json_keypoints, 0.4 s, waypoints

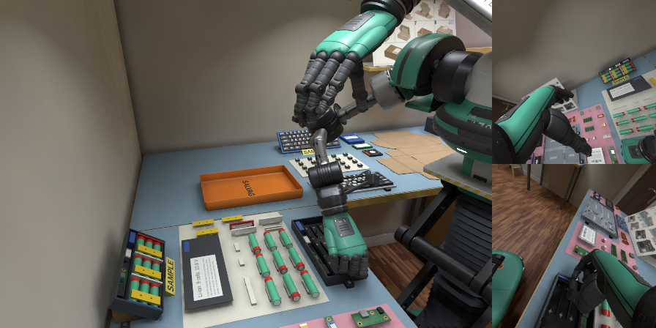R 401 -31 24, -15 0 -99, 31 95 -4, 0, tips 18 37 107, 19 52 108, 6 45 63, -10 43 56, -22 42 51. L 519 -9 408, 0 0 -100, -100 0 0, 96, tips 15 12 123, 21 -106 124, 4 -106 125, -13 -107 122, -28 -104 102. Base. Camera 833 347 531, -39 -82 -41, -90 44 -3
{"right": {"points": [418.3, -31.9, 143.1, 397.6, -40.9, 24.8, 403.7, -21.9, 24.0], "thumb": [17.8, 37.1, 106.7], "index": [19.2, 52.3, 108.4], "middle": [6.4, 44.8, 62.9], "ring": [-10.0, 43.0, 55.8], "little": [-21.9, 41.6, 50.5]}, "left": {"points": [518.8, -9.3, 528.5, 460.8, -9.3, 408.5, 576.8, -9.4, 408.5], "thumb": [15.0, 12.0, 123.1], "index": [21.1, -105.7, 124.2], "middle": [4.0, -106.2, 125.3], "ring": [-12.6, -106.9, 121.5], "little": [-28.1, -104.4, 102.2]}, "base": [0.0, 0.0, 0.000]}

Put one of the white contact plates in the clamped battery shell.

{"right": {"points": [419.6, -33.1, 153.0, 398.4, -44.1, 34.8, 405.8, -21.2, 33.8], "thumb": [17.9, 32.5, 107.2], "index": [18.2, 60.8, 108.4], "middle": [6.4, 42.6, 70.9], "ring": [-10.0, 41.2, 61.7], "little": [-21.4, 39.9, 55.3]}, "left": {"points": [518.8, -9.4, 528.2, 460.8, -9.3, 408.2, 576.8, -9.4, 408.2]}, "base": [0.1, -0.1, 0.000]}
